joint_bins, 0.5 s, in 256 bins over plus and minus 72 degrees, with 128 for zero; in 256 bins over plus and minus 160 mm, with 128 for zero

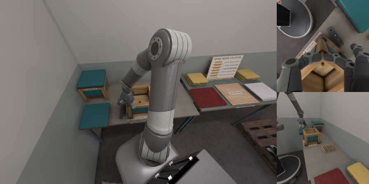R joints 46 24 41 132 -39 34 -4, 460 -57 243, 6 1 -100, 97 25 6, 3, tips 0 -15 157, 30 95 176, 0 11 159, -30 95 176. Torso joints 863. Base. Head -32 49. Camera 6 116 969, 56 -34 -75, -52 -85 0

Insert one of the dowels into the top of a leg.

127 129 126 128 127 127 130 0 128 128 128 128 128 128 128 128 128 128 128 128 128 128 128 128 128 128
